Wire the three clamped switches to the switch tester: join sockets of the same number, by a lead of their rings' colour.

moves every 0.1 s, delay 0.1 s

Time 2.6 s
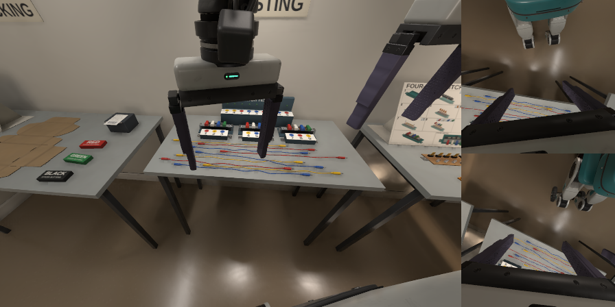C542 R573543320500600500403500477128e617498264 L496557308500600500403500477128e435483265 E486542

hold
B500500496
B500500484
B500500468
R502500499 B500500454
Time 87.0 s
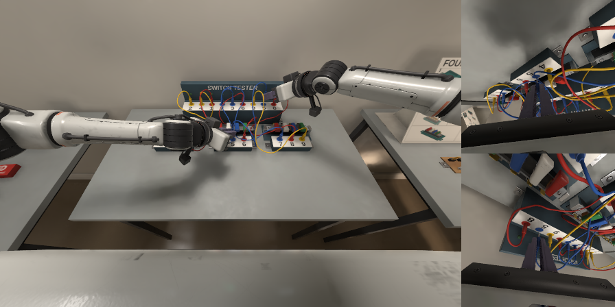C554 R534597390463564567413501451009e606539288 L499611352546564562420500559009e397548295 E500554

L503503499
L506502498
L508500497
L508500497
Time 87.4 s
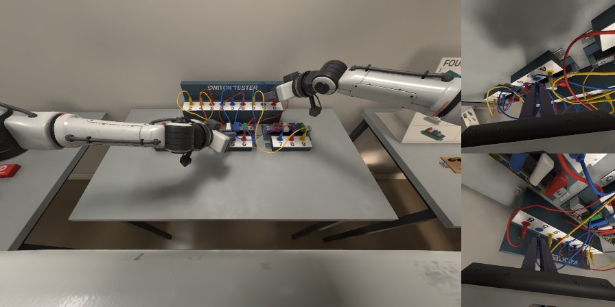C554 R534597390463564567413501451009e606539288 L500612352546564562420500559009e399549296 E500554

L503499499
L497498501
L494496502
L494496502
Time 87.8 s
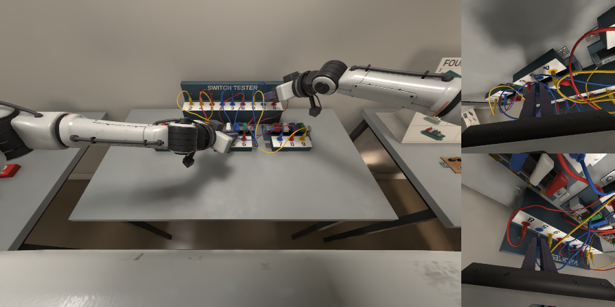C554 R534597390463564567413501451009e606539288 L501611351545564562419500559009e398549296 E500554

L497498502
hold
L500500500
hold
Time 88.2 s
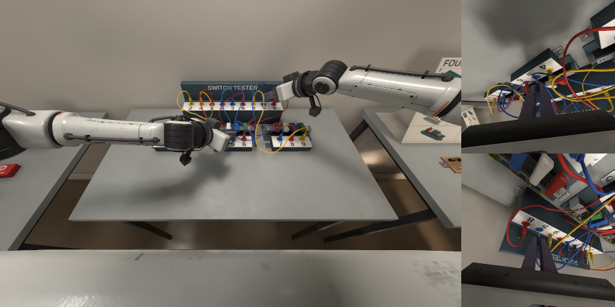C554 R534597390463564567413501451009e606539288 L500610352546564562420500559009e398548296 E500554

hold
L500503500
L502505499
L505503497
L508501496
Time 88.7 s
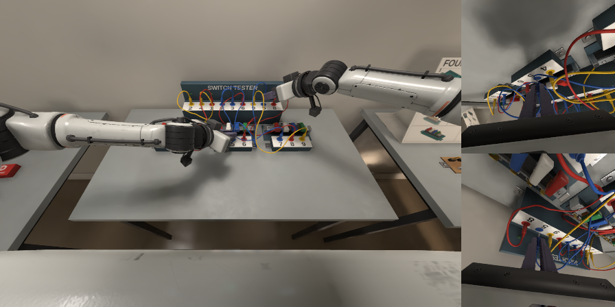C554 R534597390463564567413501451009e606539288 L501612351545564562419500559009e398549296 E500554

L510500496
L509500496
L505500496
L500501497
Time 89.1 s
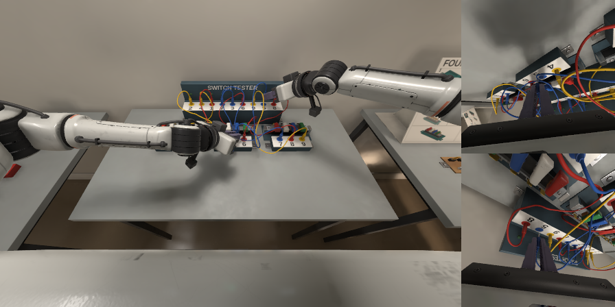C554 R534597390463564567413501451009e606539288 L504612350545564562419500559009e401551297 E500554

L495499501
L491498504e494493498
L490497506
L492497506
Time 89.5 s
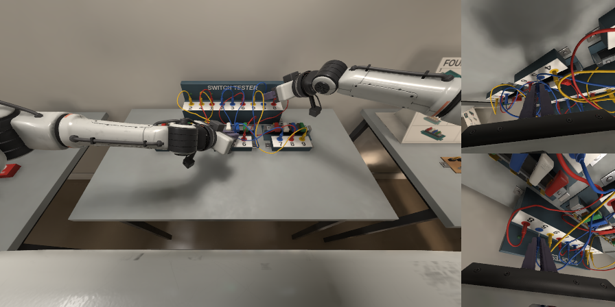C554 R534597390463564567413501451009e606539288 L501611351546564562420500559009e399548296 E500554

L495498504
hold
hold
hold
R500504501501500501500 L500501500
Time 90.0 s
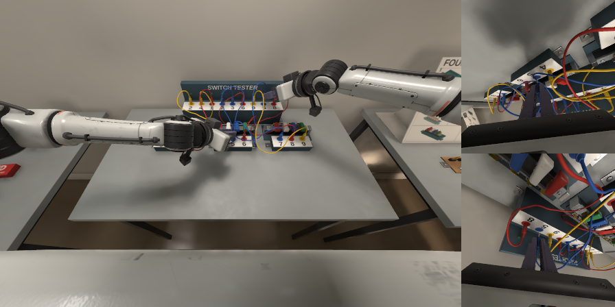C554 R534597390463564567413501451009e606539288 L500610352545564562419500559009e398548296 E500554

R501508501502500501500 L500504500501500501500
R501511500e500503500 L500508500
R500512499 L500511500
R501516499498500499500 L499514499498500501500
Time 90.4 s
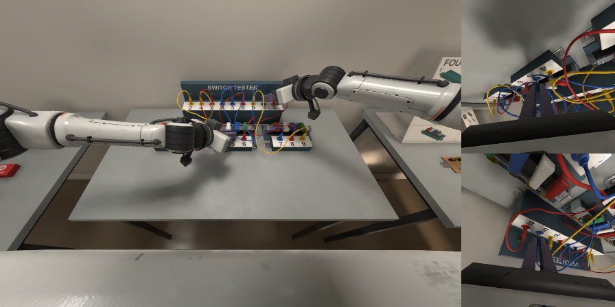C554 R534600390462562568413501451009e606541288 L500612352545564562420499559009e398550296 E500554

R502524497495500497500 L498519498496499502500
R503528496494500497500 L497522498495499503500
R503533495492501496500 L497525497494499503500
R503530495 L497522497
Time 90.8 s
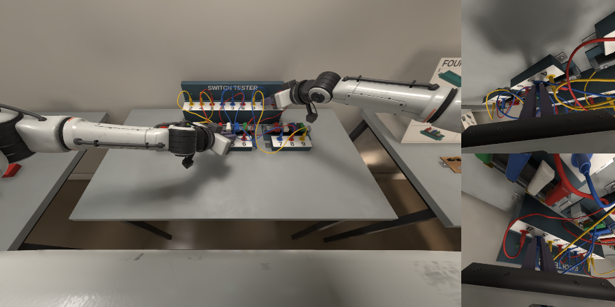C554 R534603391462563568413501451009e605542290 L500615353544565562419499559009e399551297 E500554

hold
L497522497494500503500
hold
hold
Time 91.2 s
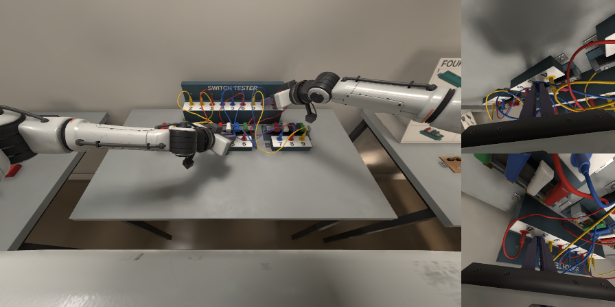C554 R534603392463563568413501451009e605542291 L500615353544564562419499559009e399552298 E500554

hold
R502517498497499499510 L498512499497500501510
R500505500500499500500 L500503500500500500500e497498499
R500502500500500500500 L500501500500500500500
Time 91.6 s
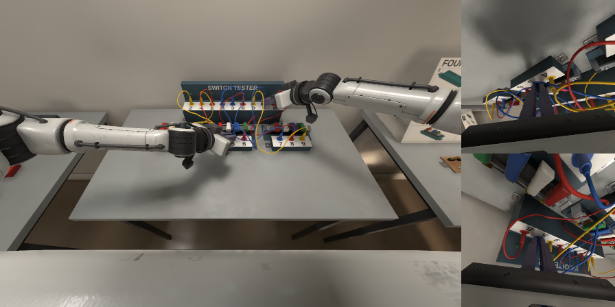C554 R535604390462562568413501451018e606543288 L499616352545563563419499559019e398552296 E500554

R499496500 L501498499
R502493495 L497495496
R506488490 L493489491
R511478482498500499500 L488477483499500501500
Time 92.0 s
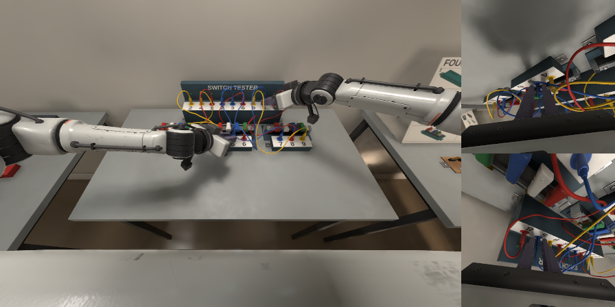C554 R535601388462562568413501451019e608542286 L498613350545564563419499559019e396550295 E500554

R515466475497500498500 L483465476497501502500
R520456469494500496500e520471479 L478456471494500504500e480458490
R524452466490500495500e518469478 L474452468491500507500
R529455463487499493500e515471478 L469456464488500509500
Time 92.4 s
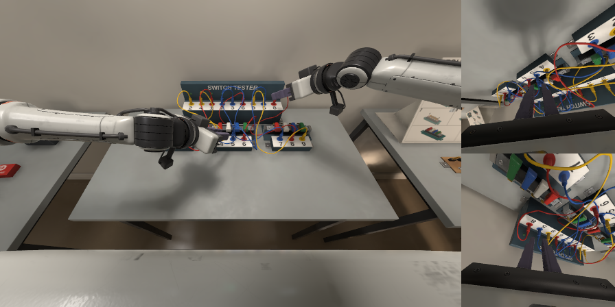C554 R544583376466570563413501451019e617531277 L489595338541571557420499559019e388534290 E500554

R532463462486499492500 L467463463487500509500
R526474469488500494500 L473474469489500507500
R518484479492500496500 L481484479492500505500
R510494490495500497500 L490493490495500503500
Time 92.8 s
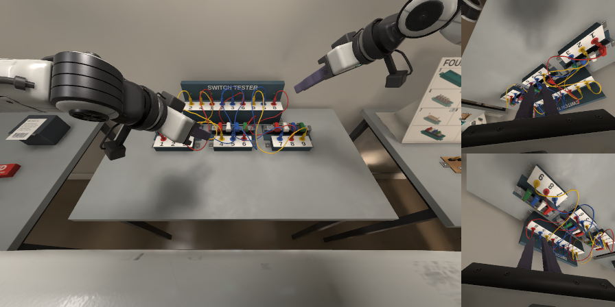C554 R555571362472581551413501451019e621524271 L477583325533582546420499560019e381522282 E500554

R504499497
L500500501500500501500
hold
L500500500
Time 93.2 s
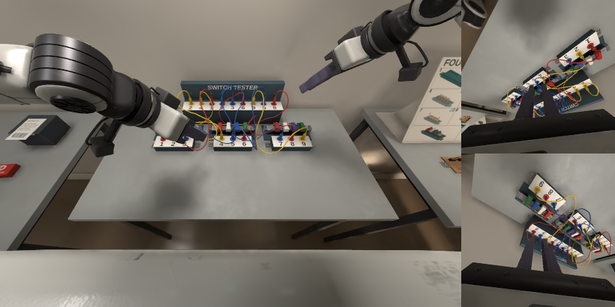C554 R556570361473583549413501451019e621523270 L476582325532584545420499560019e381521282 E500554

hold
hold
hold
hold
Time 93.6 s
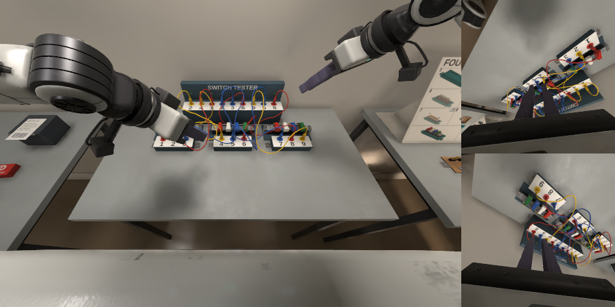C554 R556570361473583549413501451019e621523271 L476582325532584545420499560019e381521282 E500554

hold
hold
hold
hold
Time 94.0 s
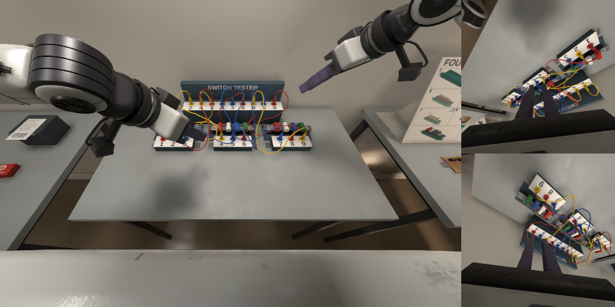C554 R556570361473583549413501451019e621523271 L476582325532584545420499560019e381521282 E500554

done
